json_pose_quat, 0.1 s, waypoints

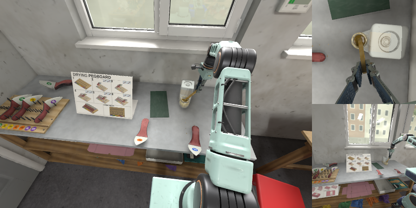R 684 -82 163, 1 7 -100, 98 21 2, 13. Base. Head 6 49. Camera -2 143 763, 66 7 -75, 10 -99 0
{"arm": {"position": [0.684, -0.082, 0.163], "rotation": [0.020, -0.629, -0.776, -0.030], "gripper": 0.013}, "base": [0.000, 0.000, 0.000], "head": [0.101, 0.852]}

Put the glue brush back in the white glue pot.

{"arm": {"position": [0.680, -0.062, 0.190], "rotation": [-0.042, -0.635, -0.771, 0.031], "gripper": 0.010}, "head": [0.098, 0.850]}
